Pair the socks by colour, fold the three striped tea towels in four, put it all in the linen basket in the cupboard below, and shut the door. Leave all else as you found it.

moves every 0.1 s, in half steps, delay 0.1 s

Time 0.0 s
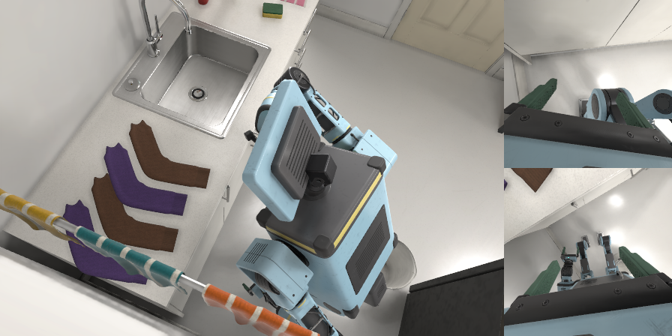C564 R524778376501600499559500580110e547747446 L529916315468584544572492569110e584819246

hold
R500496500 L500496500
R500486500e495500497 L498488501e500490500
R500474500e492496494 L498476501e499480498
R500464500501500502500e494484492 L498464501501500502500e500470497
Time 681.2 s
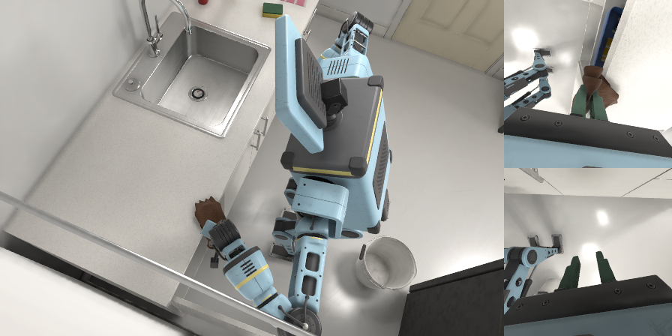C564 R587881506500600500513500599030e622766539 L488808329488596526409479537008e546752257

L513584497493498498500
L513586503493498498500
L512590508494500499500
L509588511494500502500
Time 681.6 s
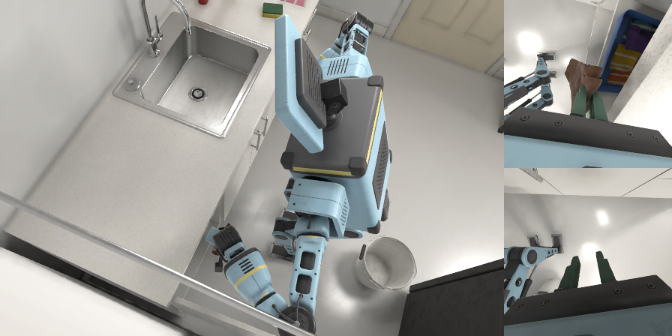C564 R587881506500600500513500599030e622766539 L491827330490597521409482537008e541753258

L507584512494498508500
L507582518495498512500
L509578524494498515500
L507562521496498514500
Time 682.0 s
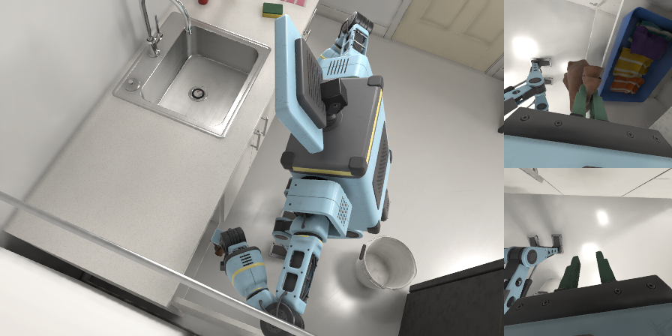C564 R587881506500600500513500599030e622766539 L493846333482597517410477537008e532760260

L503540516498498510500
L502520509
L500506503500500503500
hold
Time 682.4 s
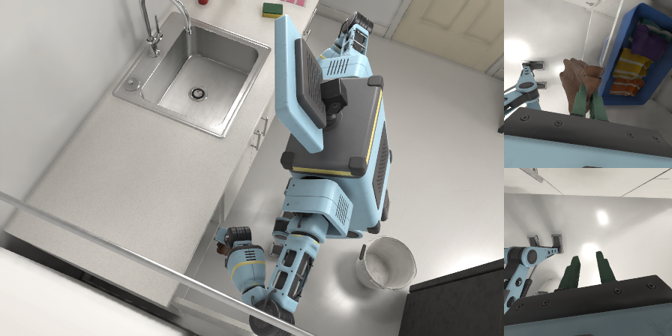C564 R587881506500600500513500599030e622766539 L494851336477596516411473536008e529764262

hold
hold
hold
hold
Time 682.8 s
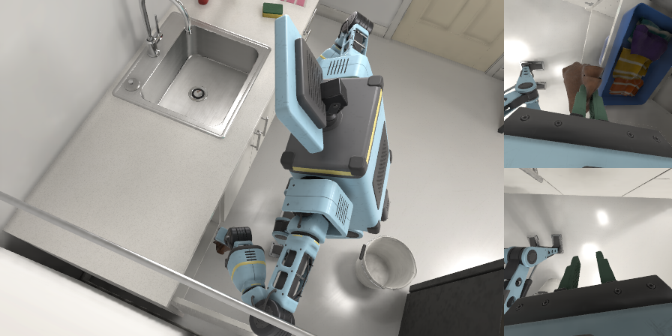C564 R587881506500600500513500599030e622766539 L494851336477596516411473536008e529764262

hold
hold
hold
hold
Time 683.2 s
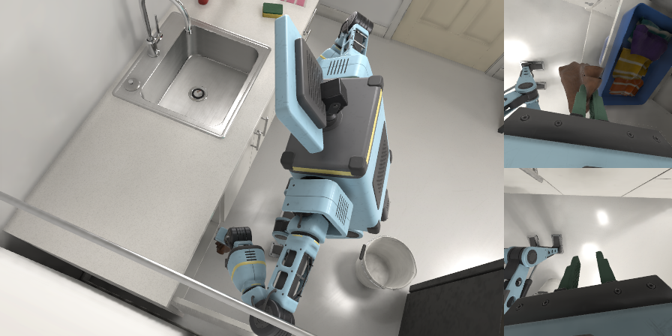C564 R587881506500600500513500599030e622766539 L494851336477596516411473536008e529764262

hold
hold
hold
hold
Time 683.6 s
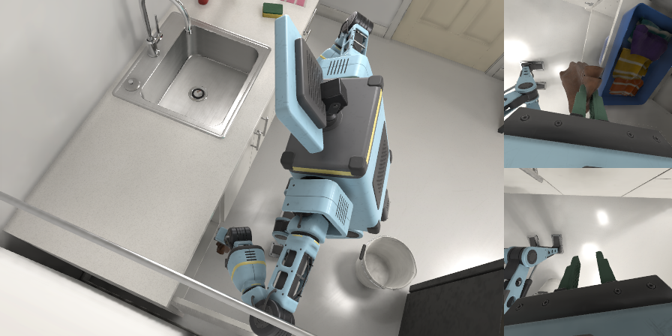C564 R587881506500600500513500599030e622766539 L494851336477596516411473536008e529764262

hold
hold
hold
hold
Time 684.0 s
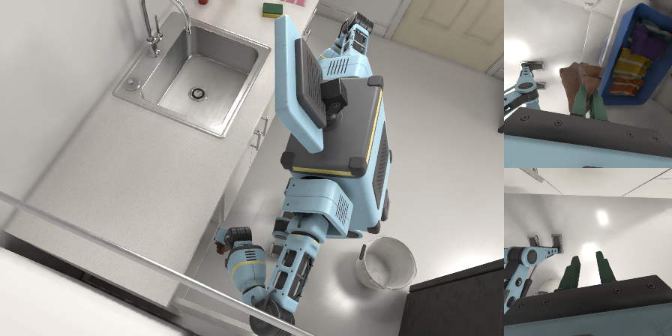C564 R587881506500600500513500599030e622766539 L494851336477596516411473536008e529764262

hold
hold
hold
hold
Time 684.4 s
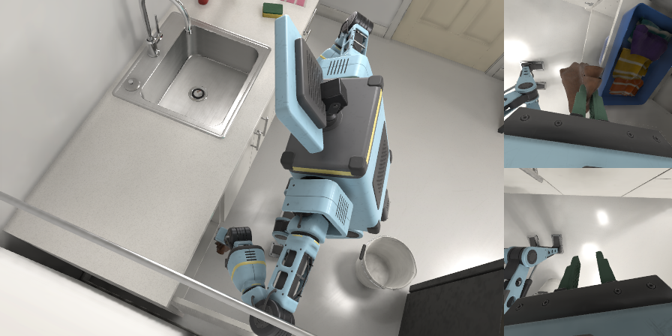C564 R587881506500600500513500599030e622766539 L494851336477596516411473536008e529764262

hold
L500500500500502500500e502502499
Le502502499
Le501500502
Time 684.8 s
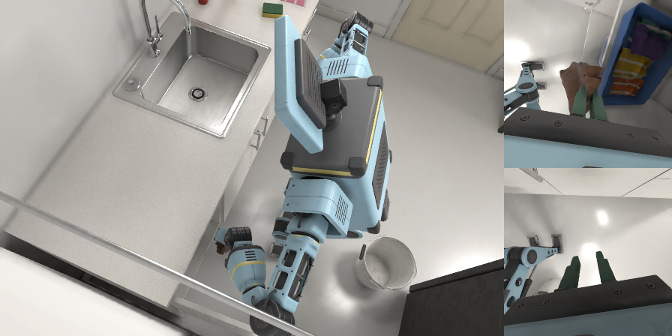C564 R587881506500600500512500599030e621766539 L494852336477596516411473537008e529764262

Le497500500
Le498502501
Le500500500
Le500500500
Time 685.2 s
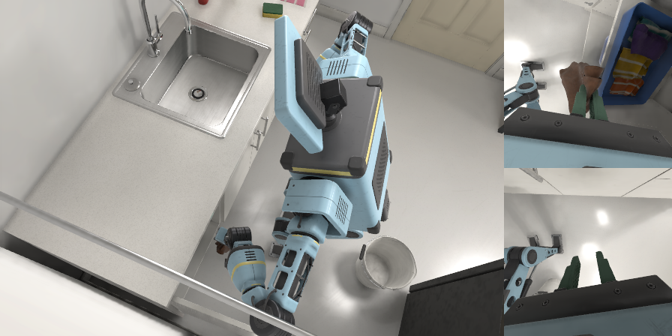C564 R587881506500600500513500599030e621766539 L494851336477596516411473537008e529764262

Le523532494
Le538552492
Le556576490
Le545560492
L498498501e503506500
Re500500500
Le498498501
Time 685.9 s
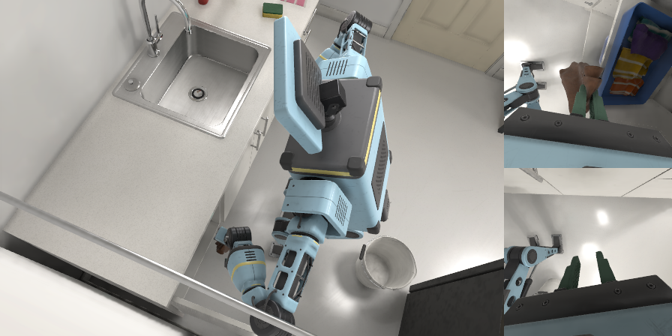C564 R587881506500600500513500599030e620766540 L494851336477596516411473537008e529764262

Le498498501
Le498502501
Le500498500
Le500498500
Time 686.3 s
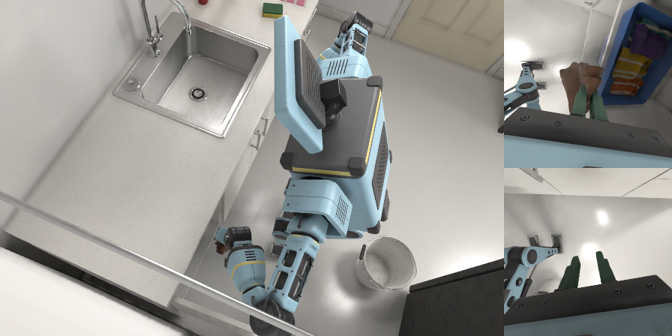C564 R587881506500600500512500599030e621766539 L494851336477596516411473537008e529764262

Le500500500
Le500500500
Le500500500
Le500500500
Le500500500
Le500500500
Le500500500
Le500500500
hold
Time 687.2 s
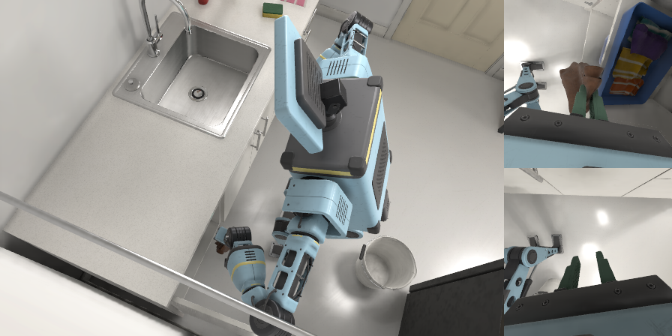C564 R587881506500600500513500599030e621766539 L494851336477596516411473537008e529764262

hold
L509514511497500497500
L518530522494500492500
L521536529492500491500
L520532528494500492500
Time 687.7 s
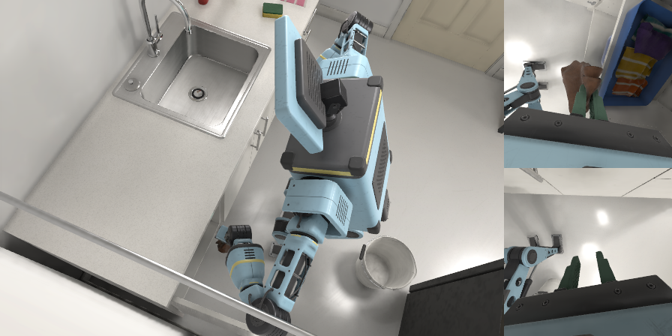C564 R587881506500600500513500599030e621766539 L496855339481597513410477537008e523770265

L513520515496500495500
hold
hold
hold
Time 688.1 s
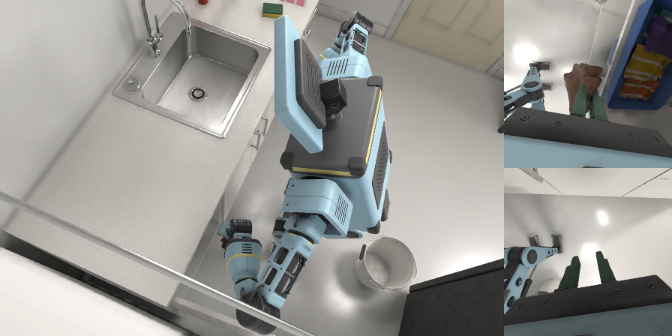C564 R587881506500600500513500599030e621766539 L498859342483598511409481538008e520772267

hold
hold
hold
Le509510498
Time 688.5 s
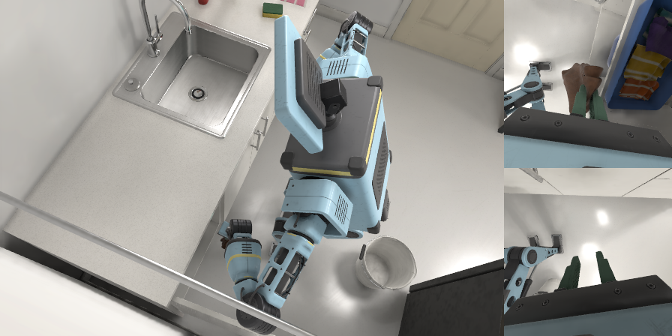C564 R587881506500600500513500599030e621766539 L498859342483598511409481538008e520772267

hold
Le509510498
Le512514498
hold
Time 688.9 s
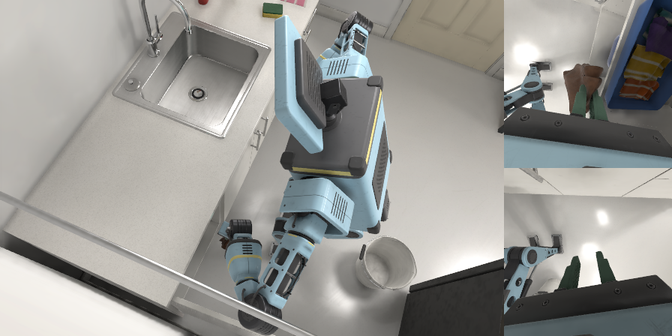C564 R587881506500600500513500599030e621766539 L498859342483598511409481538008e523775266

L500500500e510514500
Le514518499
hold
Le513516500
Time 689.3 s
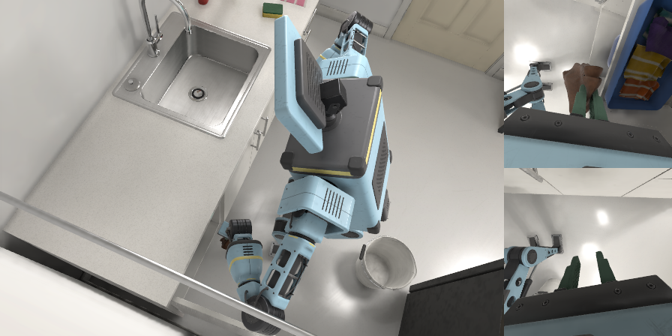C564 R587881506500600500512500599030e621766539 L498859342484598511409481538008e525778266

hold
Le516520500
Le520524499
Le523526499
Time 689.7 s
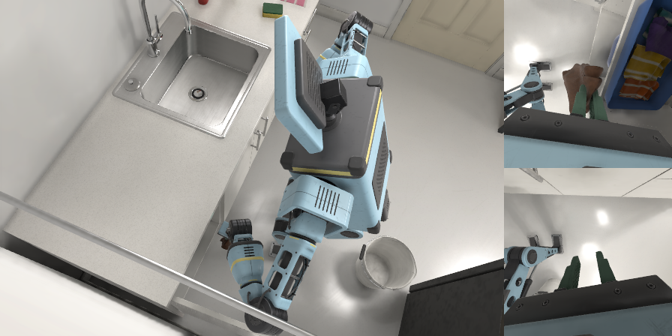C564 R587881506500600500513500599030e621766539 L498859342484598511409481537008e529782265

L498500501e520526502
Le523528502
Le527530501
Le529534504
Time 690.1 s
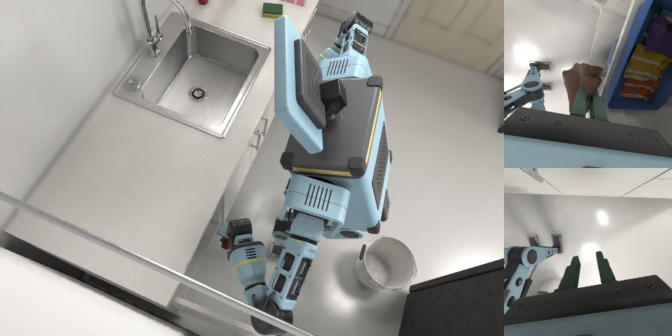C564 R587881506500600500513500599030e621766539 L498859342484598511409481537008e534788265

Le535542508
Le540548511
L500498500498500501500e541552515
Le545554520
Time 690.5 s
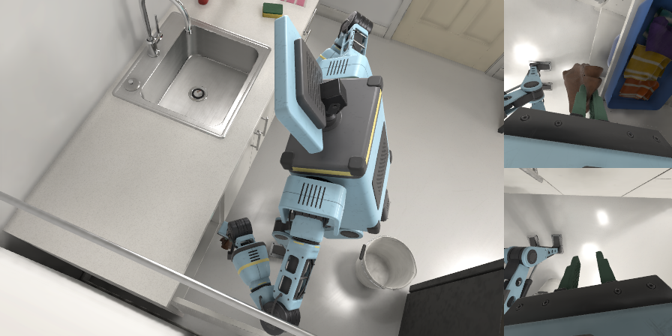C564 R587881506500600500513500599030e621766539 L498859342484598511409481537008e542798268

L498500501e546556524
Le548558530
Le548560536
Le541550534
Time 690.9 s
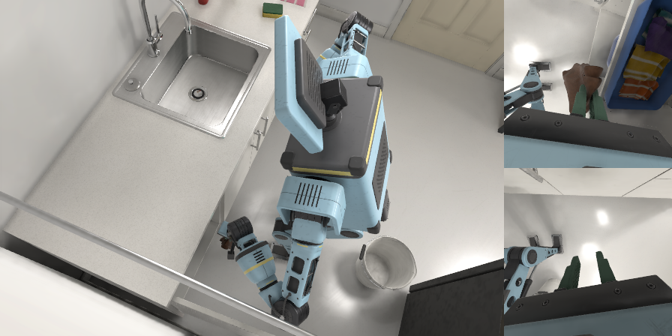C564 R587881506500600500513500599030e621766539 L498859342483598510409481537008e553810274

hold
hold
hold
hold
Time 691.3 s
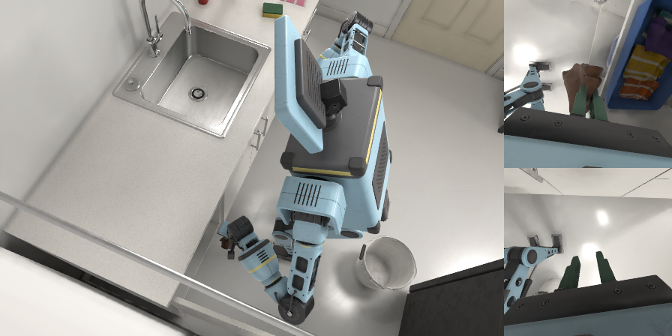C564 R587881506500600500513500599030e621766539 L498859342483598510409481537008e555813276

hold
hold
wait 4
L496498501502500506500
L488494505506500513500
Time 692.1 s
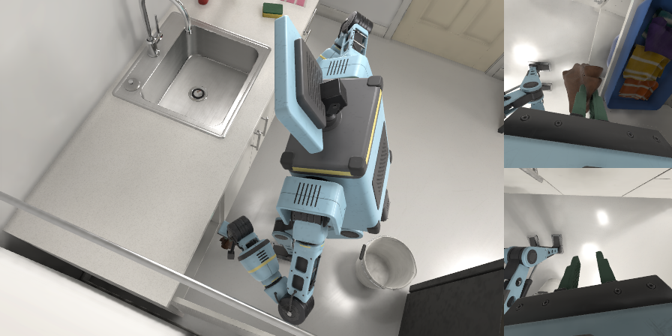C564 R587881506500600500513500599030e621766539 L498859342482598511410479537008e556813276

L484490506509500521500
L478490508510500528500
L476488509511500530500
L476488509511498530500
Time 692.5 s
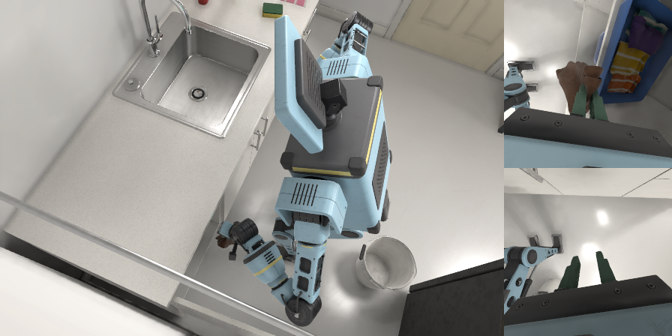C564 R587881506500600500513500599030e621766539 L493857344464592518415460535008e563812275

L477488506511498530500
L478486508511500530500
L478484508510500531500
L478486508510498531500
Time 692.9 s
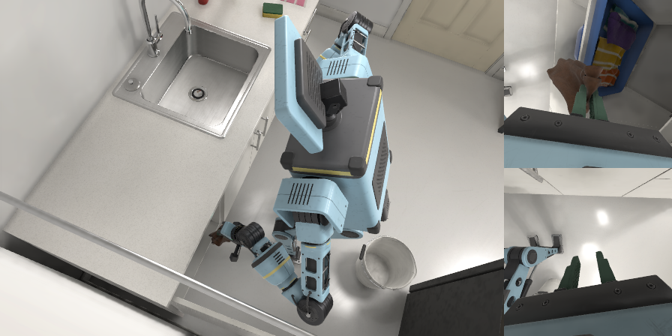C564 R587881506500600500513500599030e621766539 L488854345445580524426440530008e573813277

L477486506511498530500
L477484506511500530500
L478484508510500528500
L479486507510500528500e533508522
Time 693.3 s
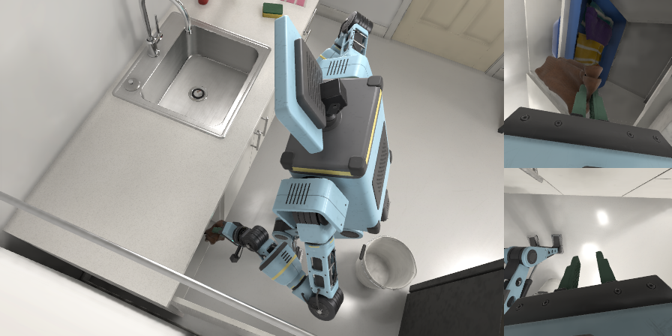C564 R587881506500600500513500599030e621766539 L483851347429564530441423524008e582815281

L485488504509500524500e528506518
L491492502507500515500e520506515
L494496502504500507500e510504510
Le503502503
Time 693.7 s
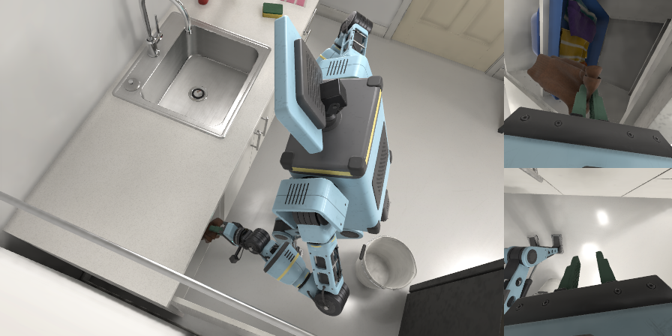C564 R587881506500600500512500599030e621766539 L481849347422553533451415520008e586816284

hold
hold
hold
hold
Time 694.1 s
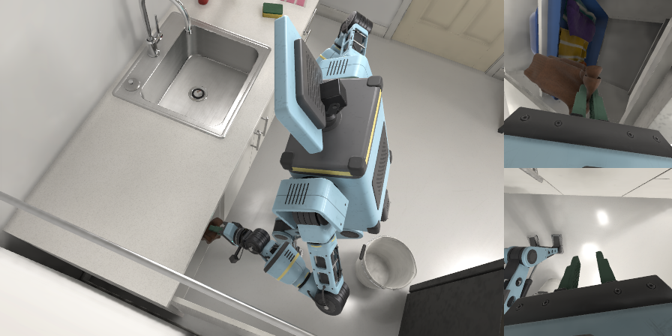C564 R587881506500600500513500599030e621766539 L481849347422553533451415520008e586816284

R502508499 L500508500e512516518
R504522499499500498500e496520501 L502524499500498500500e526538538
R504536499e493532504 L503538500e530554545
R502546499e494544502 L503548500e528558547
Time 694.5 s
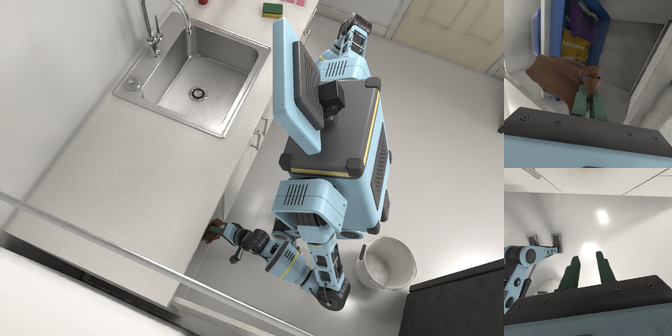C564 R588886506501600500513500599030e620770539 L481854347422554532450416520008e591823291

R500550500500500500500e497550500 L500550500e523556543
R500548500e497548500 L499546498e516552536
R498542501e493540504 L499540498e512548527
R498540501e491538502 L500538500e509546524
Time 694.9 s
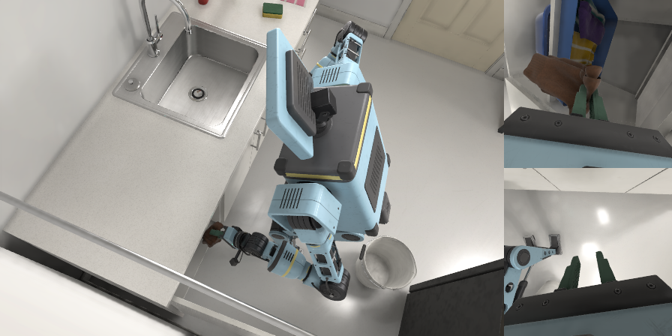C564 R588897506501600500513500599030e620781540 L481865347422554532450416520008e595835298

R497542500e494540502 L498542501e509546526
R499542498e494542502 L498542501e510546528
R496540501e494540502 L497540500e510546528
R498534501e490532503 L498532501e509544529
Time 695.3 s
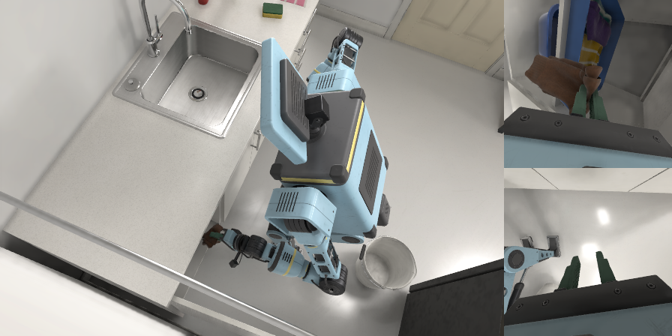C564 R587906506501600500513500599030e618790540 L481874347422554532450416520008e597845304

R498524501501500502500e484518506 L498520501e509538526
L499506498500500503500e507520521
Le505506512
L500500500
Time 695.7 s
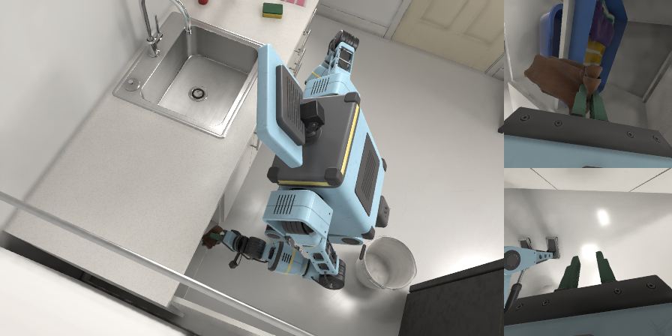C564 R587909506500600500512500599030e616792541 L481876347421553532451415520008e598850309

hold
hold
R500500500
hold
